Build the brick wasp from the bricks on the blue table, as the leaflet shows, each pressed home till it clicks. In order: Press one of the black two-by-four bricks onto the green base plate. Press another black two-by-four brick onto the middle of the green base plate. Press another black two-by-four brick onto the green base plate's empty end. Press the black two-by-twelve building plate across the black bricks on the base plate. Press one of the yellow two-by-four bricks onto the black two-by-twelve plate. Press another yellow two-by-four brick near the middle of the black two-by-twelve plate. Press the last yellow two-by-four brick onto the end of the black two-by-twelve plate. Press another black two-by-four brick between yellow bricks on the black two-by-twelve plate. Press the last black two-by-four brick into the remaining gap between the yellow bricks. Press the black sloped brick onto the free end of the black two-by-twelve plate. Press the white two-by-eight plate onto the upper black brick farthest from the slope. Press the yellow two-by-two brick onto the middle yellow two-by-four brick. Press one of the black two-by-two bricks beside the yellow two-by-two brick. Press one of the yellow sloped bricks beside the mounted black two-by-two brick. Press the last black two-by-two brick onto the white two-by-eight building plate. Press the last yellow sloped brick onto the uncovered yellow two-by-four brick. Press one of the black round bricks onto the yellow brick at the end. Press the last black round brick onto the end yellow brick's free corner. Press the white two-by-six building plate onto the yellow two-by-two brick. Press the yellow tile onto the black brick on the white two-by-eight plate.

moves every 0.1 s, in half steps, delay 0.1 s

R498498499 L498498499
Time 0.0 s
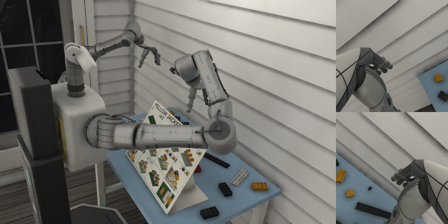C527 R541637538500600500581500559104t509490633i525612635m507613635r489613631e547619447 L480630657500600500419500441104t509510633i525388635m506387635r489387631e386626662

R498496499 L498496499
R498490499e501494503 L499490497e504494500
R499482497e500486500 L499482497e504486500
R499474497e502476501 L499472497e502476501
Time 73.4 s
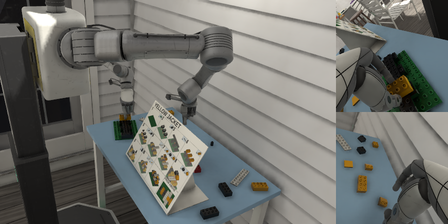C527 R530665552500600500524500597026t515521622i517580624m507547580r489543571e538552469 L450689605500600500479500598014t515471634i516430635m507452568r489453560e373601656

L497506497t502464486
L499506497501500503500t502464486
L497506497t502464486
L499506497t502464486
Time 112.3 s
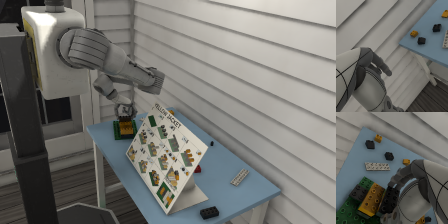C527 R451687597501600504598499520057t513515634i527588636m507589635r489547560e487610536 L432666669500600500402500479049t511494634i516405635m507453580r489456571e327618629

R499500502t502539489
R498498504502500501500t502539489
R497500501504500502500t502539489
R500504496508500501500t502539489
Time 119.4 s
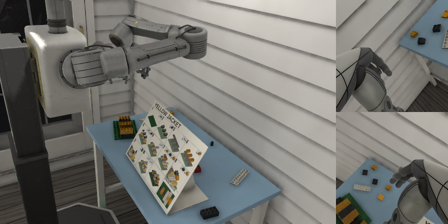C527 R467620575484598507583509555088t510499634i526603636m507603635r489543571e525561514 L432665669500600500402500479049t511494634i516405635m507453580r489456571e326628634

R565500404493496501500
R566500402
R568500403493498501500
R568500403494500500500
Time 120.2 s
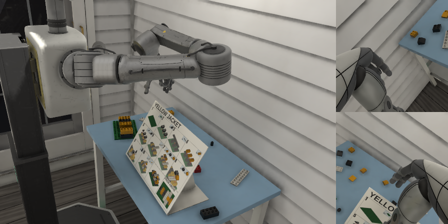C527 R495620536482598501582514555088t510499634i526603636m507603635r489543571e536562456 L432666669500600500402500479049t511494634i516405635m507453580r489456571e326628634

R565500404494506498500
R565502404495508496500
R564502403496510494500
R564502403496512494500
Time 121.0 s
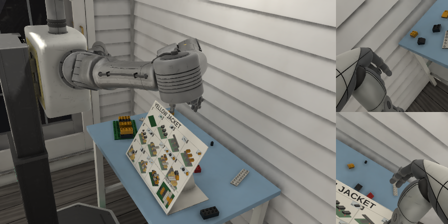C527 R522621496489599498589511544088t510499634i526603636m507603635r489543571e507554402 L432665669500600500402500479049t511494634i516405635m507453580r489456571e326628634

R563502405495510491500
R565502406495508491500
R565502406497506492500
R565508406498502495500
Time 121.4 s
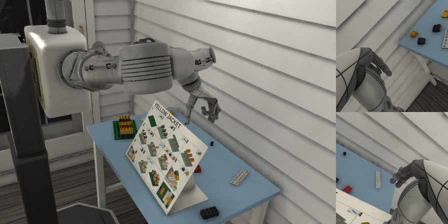C527 R536622477495600495592507538088t510499634i526603636m507603635r489543571e490546391 L432665669500600500402500479049t511494634i516405635m507453580r489456571e326628634

R564516407498500495500e455486484
R560538417499496497500
R556560428499494497500
R541586448499492497500
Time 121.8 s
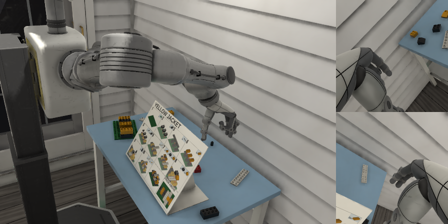C527 R549627459497600494592506539088t510499634i526603636m507603635r489543571e480542388 L432665669500600500402500479049t511494634i516405635m507453580r489456571e326628634

R526602469501492498500
R512610487501490498500
R504614495501492498500
R494614498503492499500 L498498499
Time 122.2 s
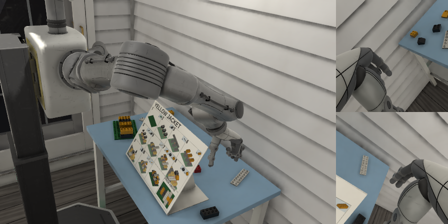C527 R555648453498600493589505545088t510499634i526603636m507603635r489543571e487547389 L432665669500600500402500479049t511494634i516405635m507453580r489456571e326628634

R486612492505494498500
R480608485505496498500
R475602481505498498500
R477590482505500498500
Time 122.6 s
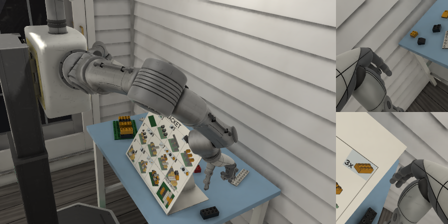C527 R552672451498600497588503548088t510499634i526603636m507603635r489543571e496557392 L432665669500600500402500479049t511494634i516405635m507453580r489456571e326628634

R481576483506502496500
R486558488
R490544494501500498500
R496524498
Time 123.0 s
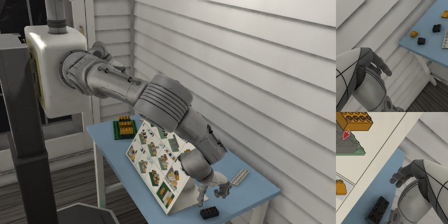C527 R549687448500600500588500548088t510499634i526603636m507603635r489543571e499566392 L432665669500600500402500479049t511494634i516405635m507453580r489456571e326628634

R499510497
hold
R496500498
hold
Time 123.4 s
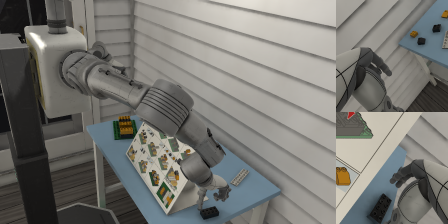C527 R549689448500600500588500548088t510499634i526603636m507603635r489543571e500568392 L432665669500600500402500479049t511494634i516405635m507453580r489456571e326628634

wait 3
R499498502
R498498504
hold
hold
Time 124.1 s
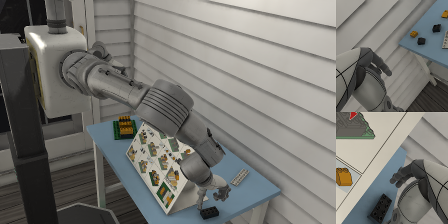C527 R549689448500600500588500548088t510499634i526603636m507603635r489543571e500569392 L432665669500600500402500479049t511494634i516405635m507453580r489456571e326628634

hold
R498514495t501505500i500497500m500496500
R499530493t501506500i500495500m500495500e500532496
R500540496t501506500m500495500e500546496
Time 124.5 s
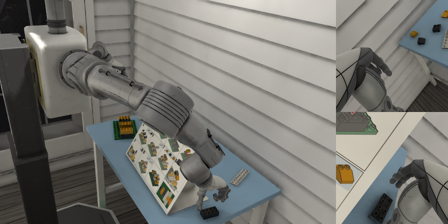C527 R548691448500600500588500548084t511501634i526601636m507601635r489543571e500569392 L432665669500600500402500479049t511494634i516405635m507453580r489456571e326628634

R500540496t501506500i500495500m500495500e498544495
R498532499501498498500t501506500i500495500m500495500e499536497 Le502498501
R498522499t501506500i500495500m500495500e501526498
R498512499t501505500i500495500m500495500e499518497
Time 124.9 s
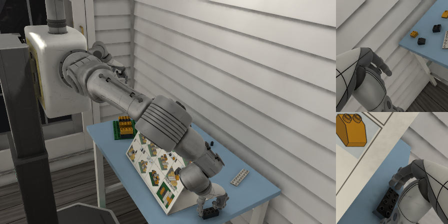C527 R549699447500600500587500549070t512509634i526595636m507594635r489543571e500578391 L432665669500600500402500479049t511494634i516405635m507453580r489456571e326627634

Rt501505500i500495500m500495500
Rt501505500i500495500m500495500
Rt500500501i499500500m500495500
Rt500501500i499500500m500499500
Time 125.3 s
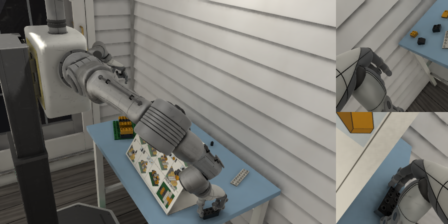C527 R549700447500600500587500549062t512512634i526591636m507589635r489543571e500580391 L432665669500600500402500479049t511494634i516405635m507453580r489456571e326628634

Rt501516499i499493500m500494499r500500498
Rt503532495i499485499m499488497r500500497
R500494500t504540490i499480497m499482495r500500497
R500476500500502500500t503538490r500500497
R501454503t503539490i499478497m500480495r500500497
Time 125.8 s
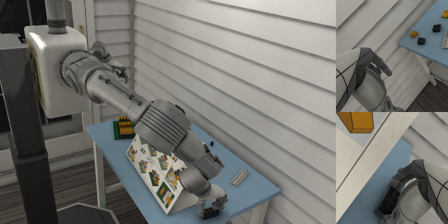C527 R549700447500600500587500549059t513514634i525590636m507588635r489543569e500580391 L432665669500600500402500479049t511494634i516405635m507453580r489456571e326628634

R505430504497504501500t503539490r500500497
R508410506496506500500t503539490m499480495r500500497
R512396507496508500500t503539490r500501497
R514388508496510500500t503539490r500501497
